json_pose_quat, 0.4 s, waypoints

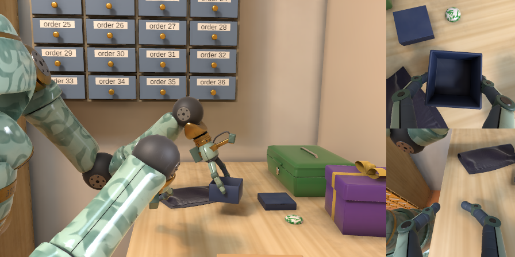R 305 57 72, -11 77 -63, 99 14 0, 26, tips 0 -18 96, 0 18 97. L 460 152 66, 47 -16 -87, -32 -95 0, 57, tips 0 39 96, 0 -29 97. Camera 346 -538 299, 6 99 -16, 100 -6 1
{"right": {"position": [0.305, 0.057, 0.072], "rotation": [0.322, -0.592, -0.683, -0.282], "gripper": 0.026, "thumb": [0.000, -0.018, 0.096], "index": [0.000, 0.018, 0.097]}, "left": {"position": [0.460, 0.152, 0.066], "rotation": [0.041, 0.954, -0.156, 0.253], "gripper": 0.057, "thumb": [0.000, 0.039, 0.096], "index": [0.000, -0.029, 0.097]}}

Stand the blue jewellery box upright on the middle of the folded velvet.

{"right": {"thumb": [0.000, -0.019, 0.096]}, "left": {"position": [0.433, 0.202, 0.066], "rotation": [0.096, 0.896, -0.363, 0.237], "gripper": 0.042, "thumb": [0.000, 0.026, 0.097], "index": [0.000, -0.009, 0.093]}}
